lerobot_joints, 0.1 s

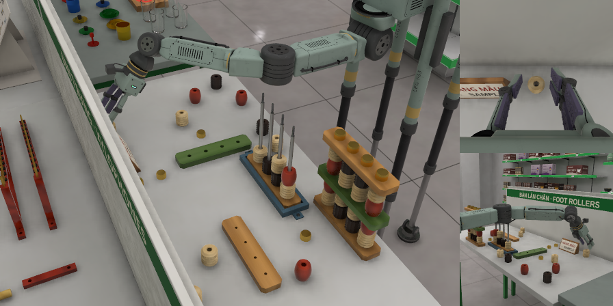R joints -3 95 91 60 -64 -64 128, 967 -327 85, 63 -13 -77, -20 -98 0, 52. Torso joints 618. Base. Camera 1456 934 1021, -46 -61 -64, -80 60 0
{"j1.pos": -3.4, "j2.pos": 94.6, "j3.pos": 91.3, "j4.pos": 60.1, "j5.pos": -64.3, "j6.pos": -64.2, "j7.pos": 128.1, "grip.pos": 44, "t1.pos": 618.2, "forward.pos": 0.0, "left.pos": 0.0, "turn_left.pos": 0.0}

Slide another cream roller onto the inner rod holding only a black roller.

{"j1.pos": -3.4, "j2.pos": 94.4, "j3.pos": 91.4, "j4.pos": 59.9, "j5.pos": -64.1, "j6.pos": -63.8, "j7.pos": 128.2, "grip.pos": 44, "t1.pos": 618.2, "forward.pos": -0.2, "left.pos": 0.3, "turn_left.pos": 0.0}
